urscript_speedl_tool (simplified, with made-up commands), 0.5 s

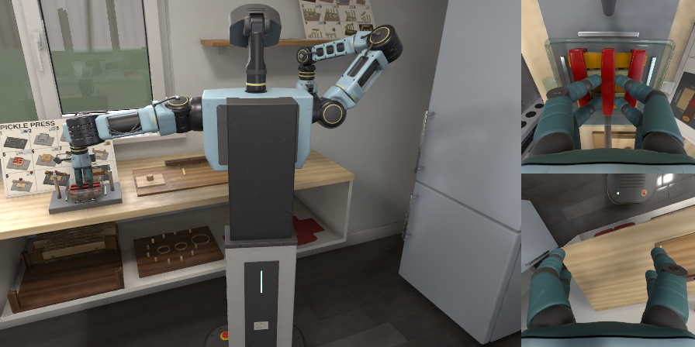R 178 339 1449, 0 100 0, -100 0 -9, 112, tips 19 -66 131, 19 66 131, -19 66 131, -19 -66 131. L -671 592 1305, 0 100 0, -37 0 93, 16, tips 19 16 130, 19 -16 130, -19 -16 130, -19 16 131. Base. Camera 656, 0 38 92, 100 -1 0

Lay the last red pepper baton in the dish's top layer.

right: speedl(in_tool([0.000, 0.000, 0.000, 0.00, 0.00, 0.00]), a=5)
right: rq_move(0)
right: set_thumb([0.000, 0.000, 0.000])
right: set_index([0.000, 0.000, 0.000])
right: set_middle([0.000, 0.000, 0.000])
right: set_ring([0.000, 0.000, 0.000])
left: speedl(in_tool([0.000, 0.000, 0.000, 0.00, 0.00, 0.00]), a=5)
left: rq_move(252)
left: set_thumb([0.000, 0.003, 0.000])
left: set_index([0.000, -0.003, 0.001])
left: set_middle([0.000, -0.003, 0.001])
left: set_ring([0.000, 0.002, -0.001])
set_base([0.000, 0.000, 0.000])
